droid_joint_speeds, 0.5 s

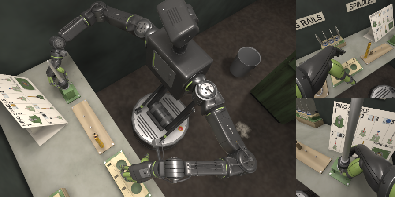R joints 56 72 -60 87 107 -47 4, 525 -349 936, -5 49 -87, 99 12 1, 39, tips 15 18 124, 24 73 126, 6 72 125, -10 40 61, -21 40 54. L joints 86 77 -68 111 101 -63 32, 457 267 1090, -8 -43 -90, -98 18 0, 96, tips 15 12 123, 21 -106 124, 4 -106 125, -13 -107 122, -28 -104 102. Torso joints 414. Base. Camera 513 366 2005, -28 -30 -91, -80 60 5

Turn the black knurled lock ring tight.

[-0.05, 0.18, -0.13, 0.70, -1.74, 0.10, 2.44, 0.75, 0.000, 0.000, 0.000, 0.000, 0.000, 0.000, 0.000, 0.000, 0.000, 0.000, 0.003, -0.005, -0.002, 0.002, -0.005, 0.00, 0.00, 0.00, 0.00, 0.00, 0.00, 0.00, 0.00, 0.000, 0.000, 0.000, 0.000, 0.000, 0.000, 0.000, 0.000, 0.000, 0.000, 0.000, 0.000, 0.000, 0.000, 0.000, 0.000, 0.000, 0.000, 0.000]
